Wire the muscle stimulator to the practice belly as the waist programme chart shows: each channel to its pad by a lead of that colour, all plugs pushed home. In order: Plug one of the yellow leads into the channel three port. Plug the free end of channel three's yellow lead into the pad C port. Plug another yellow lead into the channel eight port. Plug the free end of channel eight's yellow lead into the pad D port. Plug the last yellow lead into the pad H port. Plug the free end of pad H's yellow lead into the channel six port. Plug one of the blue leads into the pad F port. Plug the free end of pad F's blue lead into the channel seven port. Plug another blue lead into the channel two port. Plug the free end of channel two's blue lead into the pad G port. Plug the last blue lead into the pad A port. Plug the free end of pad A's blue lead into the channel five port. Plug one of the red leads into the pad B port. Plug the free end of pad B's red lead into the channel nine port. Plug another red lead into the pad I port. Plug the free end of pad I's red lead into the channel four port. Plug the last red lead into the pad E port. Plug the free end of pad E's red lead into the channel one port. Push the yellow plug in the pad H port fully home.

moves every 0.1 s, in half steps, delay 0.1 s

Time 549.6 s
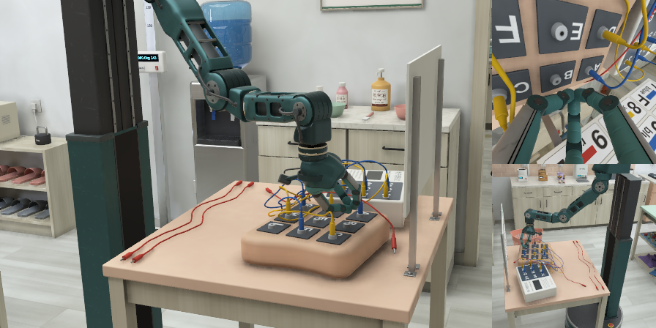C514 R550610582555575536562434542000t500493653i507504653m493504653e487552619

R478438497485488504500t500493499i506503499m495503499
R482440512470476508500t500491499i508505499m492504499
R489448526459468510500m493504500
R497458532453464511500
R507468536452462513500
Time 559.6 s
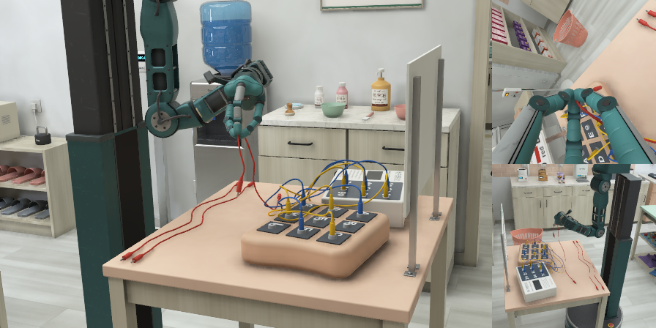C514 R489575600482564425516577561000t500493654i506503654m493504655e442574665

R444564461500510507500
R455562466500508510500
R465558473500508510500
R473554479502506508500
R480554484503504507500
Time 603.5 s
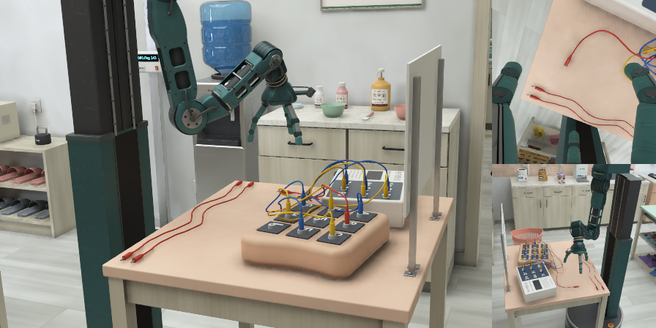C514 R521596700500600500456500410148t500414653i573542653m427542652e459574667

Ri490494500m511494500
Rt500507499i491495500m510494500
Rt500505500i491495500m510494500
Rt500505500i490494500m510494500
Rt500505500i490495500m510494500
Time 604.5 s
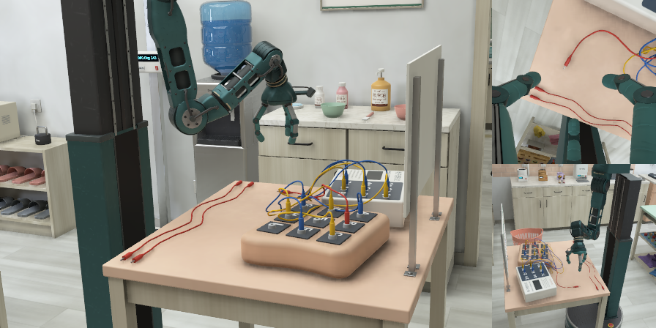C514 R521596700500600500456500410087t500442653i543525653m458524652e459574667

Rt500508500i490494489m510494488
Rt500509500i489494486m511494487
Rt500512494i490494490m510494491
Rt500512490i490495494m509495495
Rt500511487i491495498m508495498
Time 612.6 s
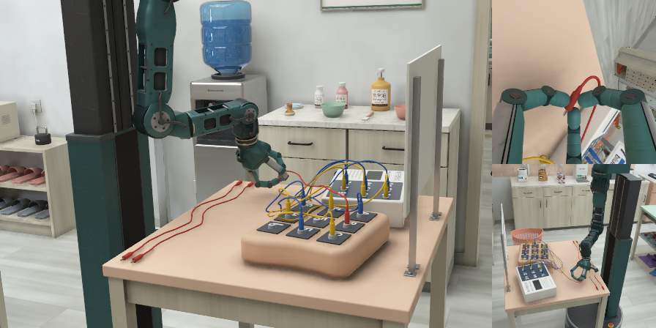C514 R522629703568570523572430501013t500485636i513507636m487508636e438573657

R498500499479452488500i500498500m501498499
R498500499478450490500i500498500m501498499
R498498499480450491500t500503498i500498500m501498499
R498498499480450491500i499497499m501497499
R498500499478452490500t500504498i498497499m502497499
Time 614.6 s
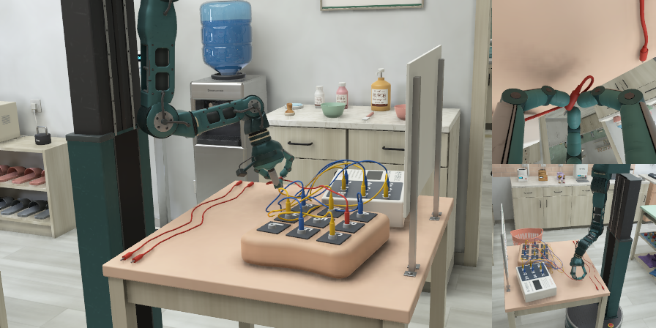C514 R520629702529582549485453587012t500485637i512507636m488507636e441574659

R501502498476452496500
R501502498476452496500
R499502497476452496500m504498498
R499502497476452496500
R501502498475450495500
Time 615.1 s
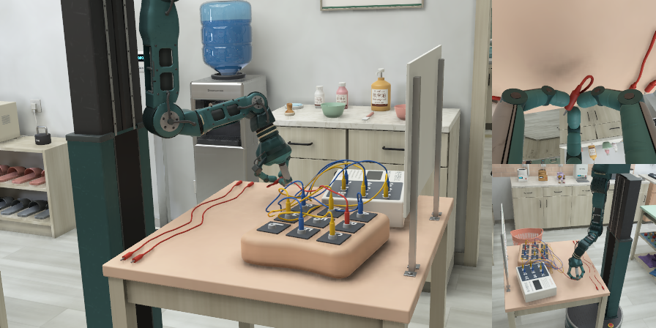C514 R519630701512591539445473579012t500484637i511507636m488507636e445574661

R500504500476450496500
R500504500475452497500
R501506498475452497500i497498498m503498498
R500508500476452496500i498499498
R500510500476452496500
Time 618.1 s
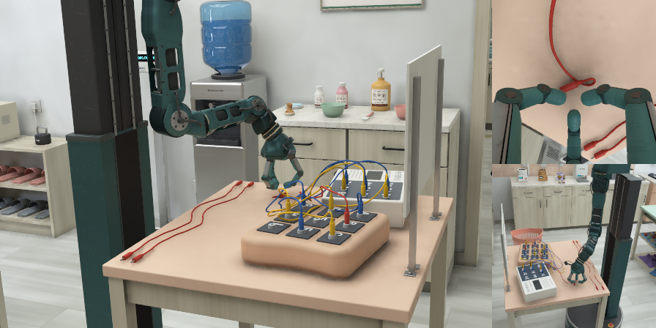C514 R519632700500600501401500515023t500480637i517510636m483510636e448574663

hold
Ri501500501
hold
R500488500t500501499i499500499m501499499
R500466500t500503498i496498498m504498498
R500440500t500501499i499499499m501499499
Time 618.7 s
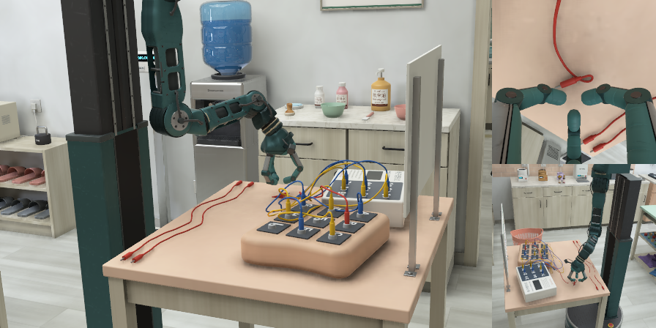C514 R519630700500600500401500515023t500480636i517510636m483510636e449574663

R502414501499500502500t500502499i497498499m503498499
R502398501t500500501i501501501m499501501
R502392501
R500402500
R498422499500500500500
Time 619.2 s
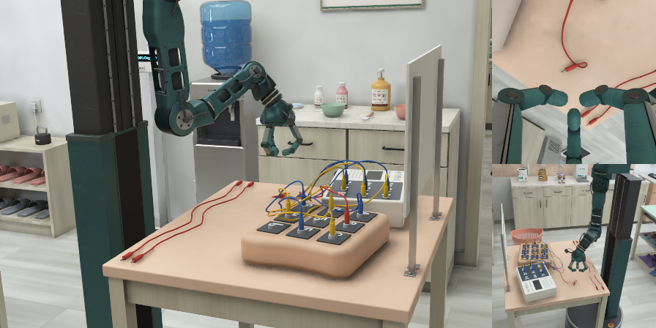C514 R519605700500600500401500515020t500482636i516509636m484509636e454574667

R498448499
R498476499
hold
R500500500
hold
hold
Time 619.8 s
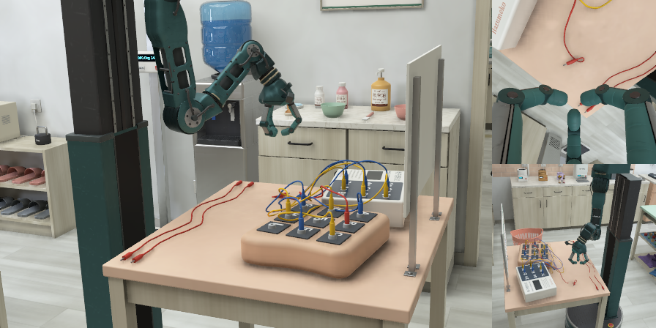C514 R519596700500600500401500515020t500482636i516509636m484509636e457574669

hold
Rt500493506i506503506m494503506
Rt500476515i522513516m478513516
Rt500456518i537522518m463522518
Rt500448511i545526511m455526511
Rt500460503i539522502m461522502
Rt500479498
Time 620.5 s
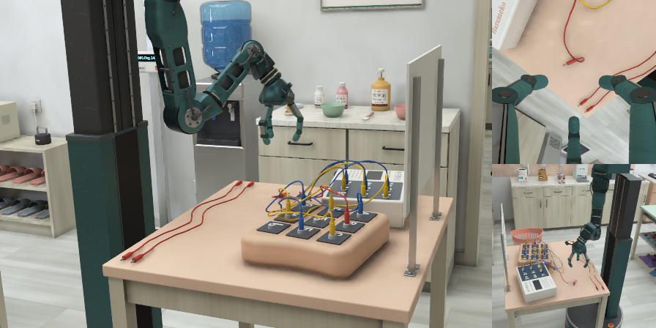C514 R519596700500600500401500515115t500433655i556532655m444532655e457574669

Rt500489498
Rt500494498
Rt500496499
Rt500510499i496498499m504498499
Rt500515500i492495500m509495500
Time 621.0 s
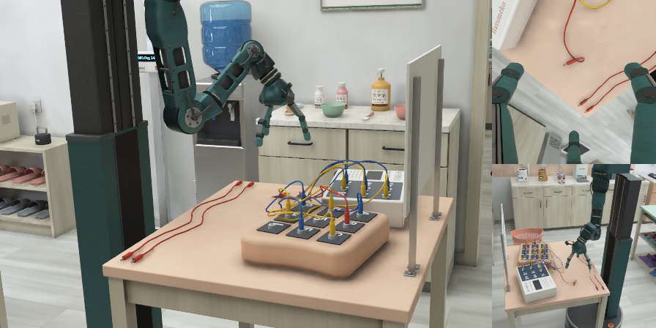C514 R519596700500600500401500515148t500416653i573542653m427542653e457574669

Rt500512500i491495500m509495500
Rt500507500i491495500m509495500
Rt500504500i491495500m509495500
Rt500504499i491495499m509495499
Rt500504500i491495500m509495500
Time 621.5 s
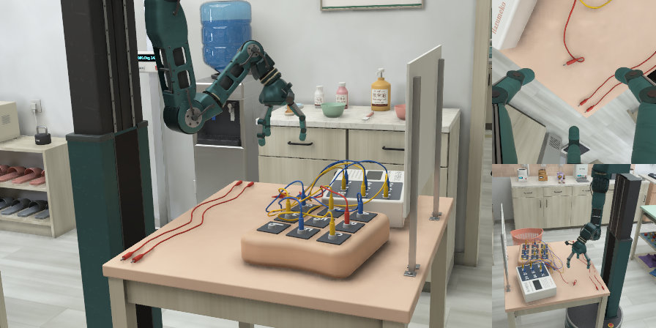C514 R519596700500600500401500515119t500432653i559534653m441534653e457574669

Rt500506500i491495500m509495500
Rt500507500i490494500m510494500
Rt500508500i490494500m510494500
Rt500508500i490494500m510494500
Rt500508500i490494500m510494500
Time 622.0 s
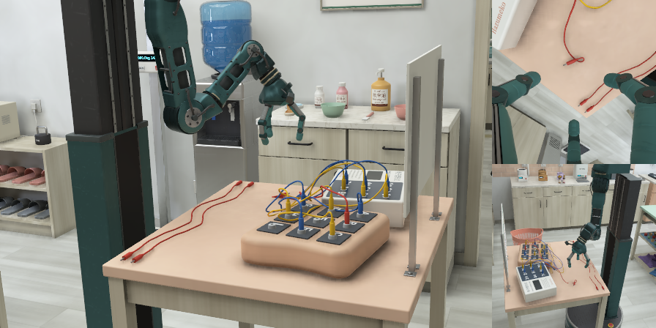C514 R519596700500600500401500515091t500442653i545526653m455526653e457574669

Rt500507500i490494500m510494500
Rt500507500i489494500m511494500
Rt500511500i489494500m511494500
Rt500512500i489494500m511494500
Rt500512500i489494500m511494500
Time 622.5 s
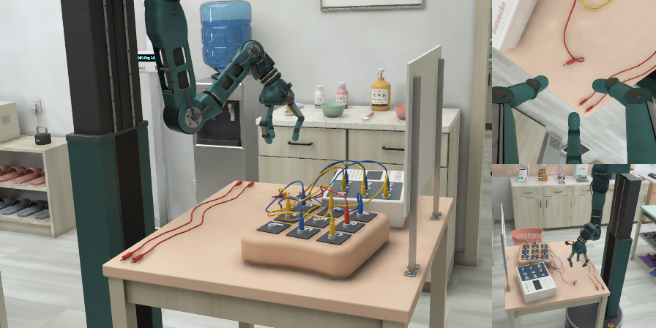C514 R519596700500600500401500515059t500455653i530517653m470517653e457574669

Rt500512500i489494500m511494500
Rt500512500i493496500m506496500
Rt500512500i495497500m505497500
Rt500512500i496498500m504498500
Rt500502499i495497498m505497498
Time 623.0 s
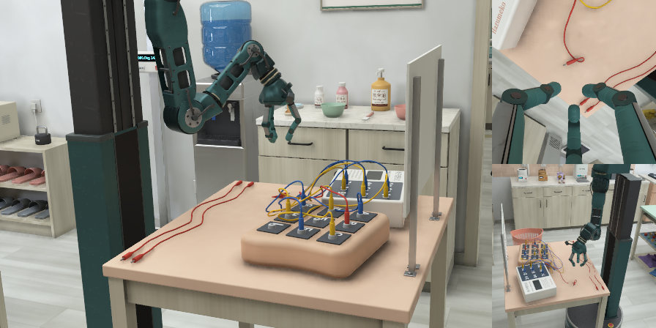C514 R519596700500600500401500515029t500474653i519511653m481511653e457574669

Rt500501500i498499500m502499500
Rt500501500i499500500m501500500
Rt500506499i496498498m504498498
Rt500501500i501500500m499500500
Rt500501500i500500499m500500499
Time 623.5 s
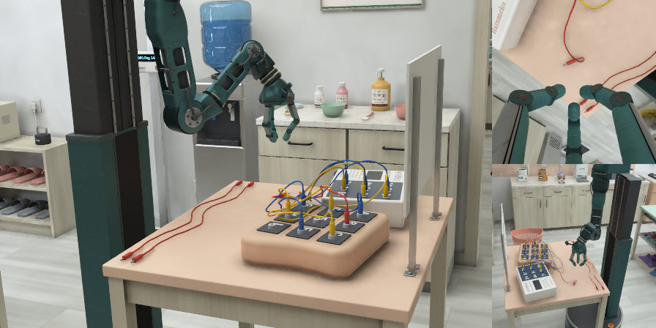C514 R519596700500600500401500515019t500480652i514508652m486508652e457574669

Rt500502499i497498499m503498499
Rt500501500i501501500m499501500
Rt500502499i497498499m503498499
Rt500504499i496498498m504497498
Ri495497498
Rt500500501i504502502m496502502
hold
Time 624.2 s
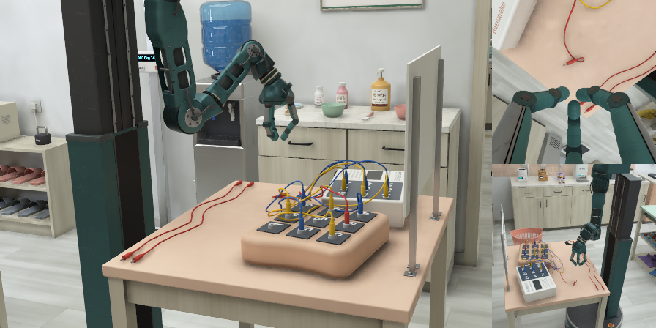C514 R519596700500600500401500515011t500484651i511506650m489506650e457574669

hold
R501506498507512507500
R501514498515526513500
R500522500521538519500
R500528500525546524500
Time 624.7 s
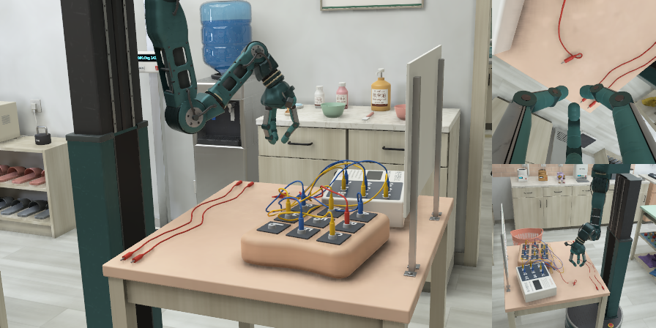C514 R519599700492599510405490531020t500482652i516509653m484509653e458574669

R500532500527554528500
R498534499528560529500
R498534499527562531500
R496532499527562531500
R497532501527562531500
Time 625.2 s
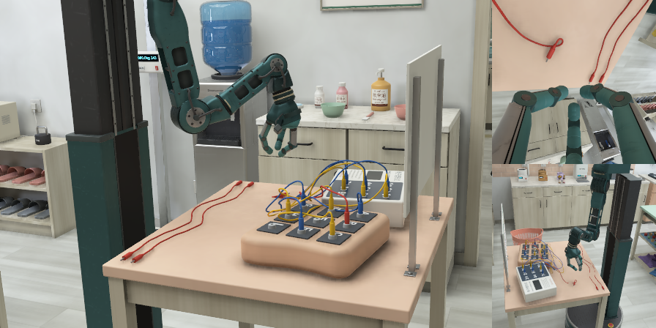C514 R518608701481587546446451569021t500482652i516509653m484509653e461574668

R496532499526562533500
R496530499526560533500
R496528499526560533500
R496528499525562534500
R496526499524562536500
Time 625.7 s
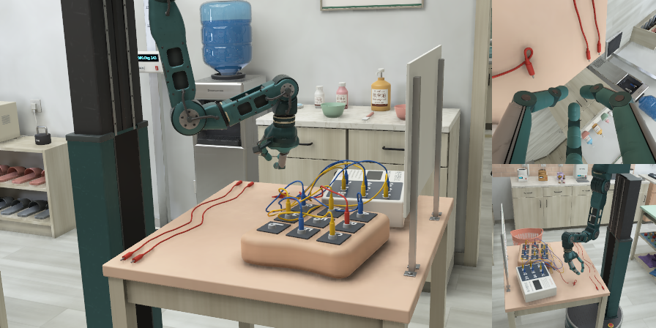C514 R517615702489569572500428569021t500482652i516509653m484509653e459574665

R496524499523560538500
R494522498523558538500
R495520497523558538500
R495520497521558539500
R495520497522558542500
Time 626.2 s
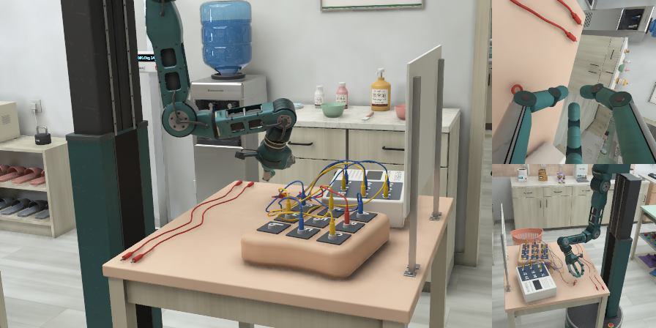C514 R516620702511552585557427538021t500482652i516509653m484509653e454574663

R495516497521558544500
R496514495522556545500
R496512492522554545500
R497510491521552546500
R494510491522552549500
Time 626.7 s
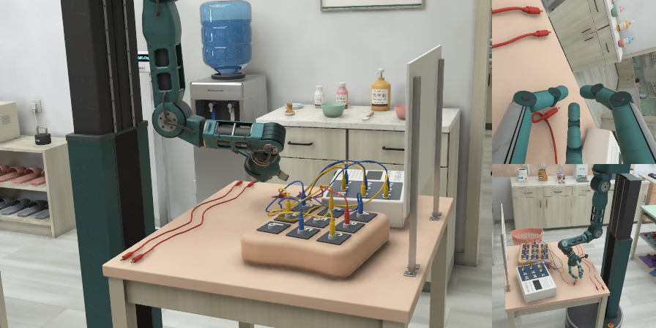C514 R516624700535545582589456487021t500482652i516509653m484509653e449574664

R495508489523550550500
R495506487523550550500
R496504485525548552500
R496504485525546552500
R495504482527544553500
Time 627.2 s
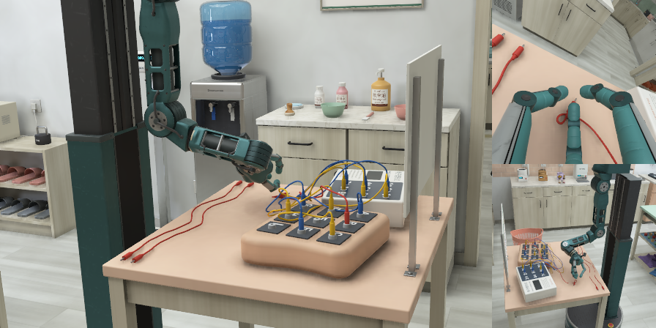C514 R515625697548548573581506442021t500482652i516509653m484509653e444574665

R495504479528544554500
R496502478530544552500
R495504479530544552500
R493506478530542552500
R496506478531542553500
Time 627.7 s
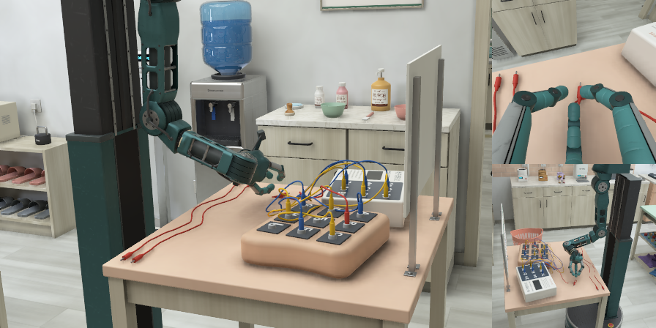C514 R514626691551554567539555426021t500482652i516509653m484509653e441574668

R496508478531542553500
R496510481532542552500
R497510486533540547500
R498510492531536543500
R498508496527528535500
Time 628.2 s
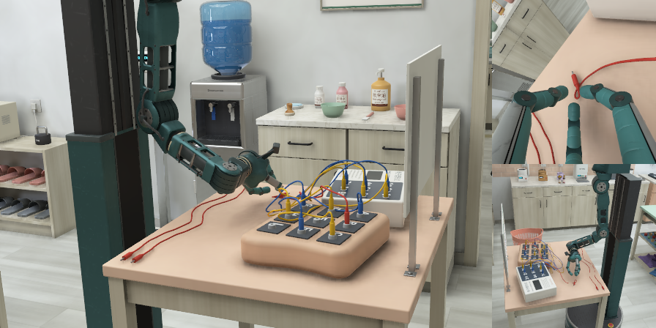C514 R513629686549558565482580443021t500482652i516509653m484509653e438573672

R501504498521520526500
R500502500511512515500
hold
R500500500
hold
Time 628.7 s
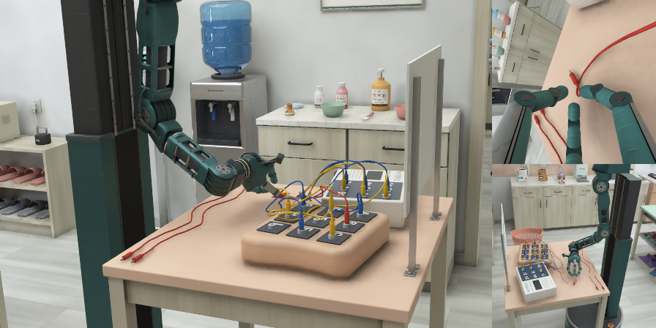C514 R513630686548558566466582453021t500482652i516509653m484509653e437573673

R505500503
R519502525496494502500
R536506547491488506500
R540514555490484508500
R537522548492486504500
R524524529496492502500
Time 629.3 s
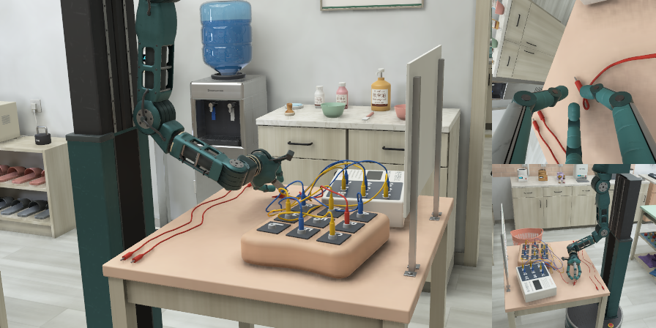C514 R520632695540563566467578446021t500482652i516509653m484509653e440574667

R508520510
R500516500
R498514499
R500512500
R500512500
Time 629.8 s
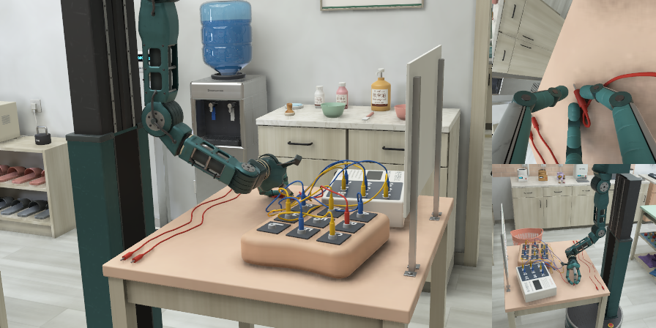C514 R522636698539564567469577445020t500482652i516509652m484509652e443574665

hold
Ri501500500m499500500
R499512502t500503499i496498499m503498499
Rt500507498i493496497m507496497
R498512503t500509496i490494495m509495495
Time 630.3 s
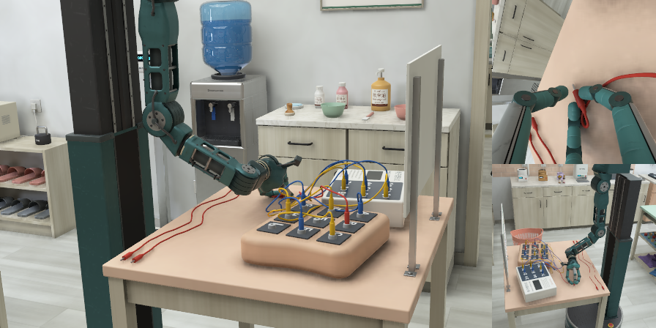C514 R522637697539563567469577445015t500483652i513508651m487507651e444574665

R498512503t500505498i494497497m506497497
Rt500504498i492495496m508495496
Rt500500501i495497498m505497498
R498512503t500502500i492495497m508496497
R498514503t500502499i491495496m508495496
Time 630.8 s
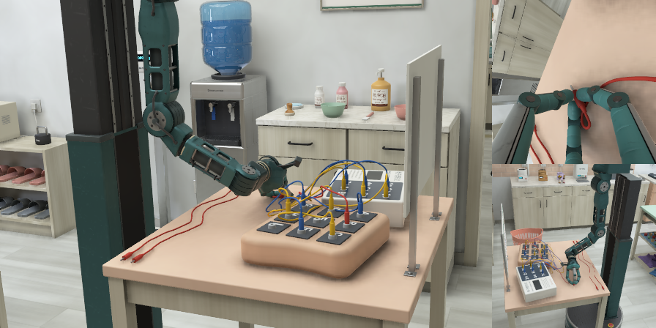C514 R522637697539563567469577445007t500490650i511507650m489506650e444574665

Rm509495496
R497512505t500502499i490494495m509495496
R497506505
R497496505
R497486505m509495496
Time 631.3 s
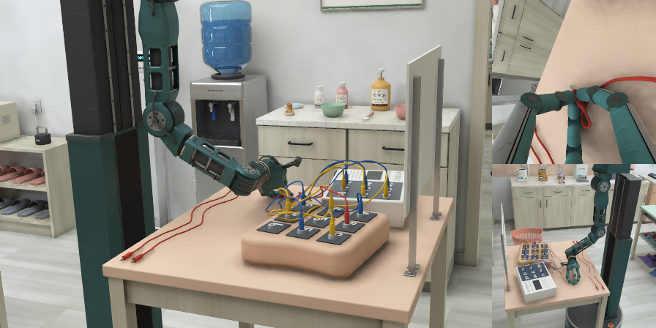C514 R522636698538564566468577444005t500493648i511506651m489506651e443574665

R499476502m510494495
R498470499t500501500
R498468499
R500478500
hold
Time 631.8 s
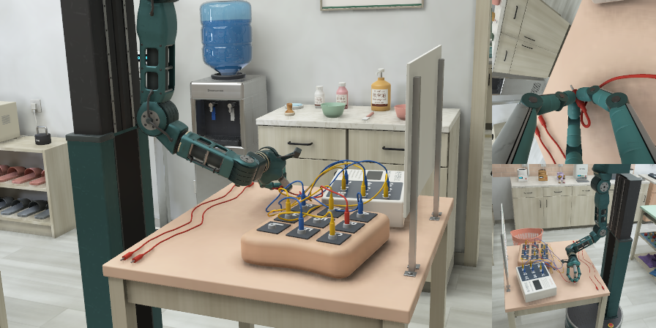C514 R521630698538564566468577444004t500494648i511506651m489506651e439574667

hold
hold
R503502507500488500500
R504504512500476500500
R506506516500472500500
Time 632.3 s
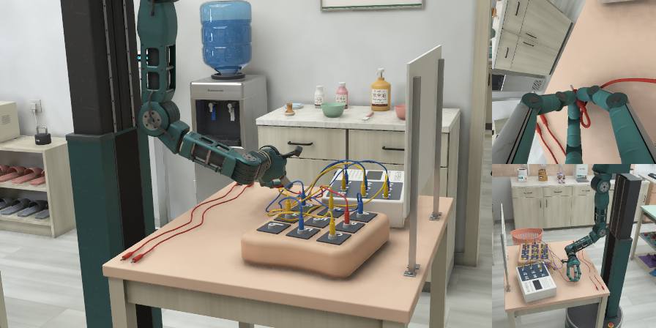C514 R522630699533564569473577442004t500494648i511506651m489506651e443574665

R505508518500472500500
R505508518500470500500
R505506518500470500500
R505506518499470502500i489494494
R503506517499472502500
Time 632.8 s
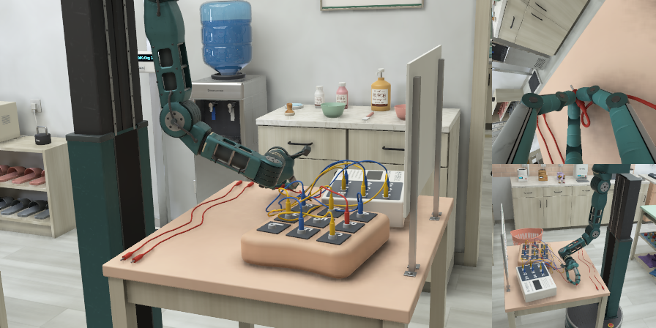C514 R522632704513564576489577437004t500494648i511506651m489506651e458574662

R503504509500482500500
Rm511494495
hold
hold
hold
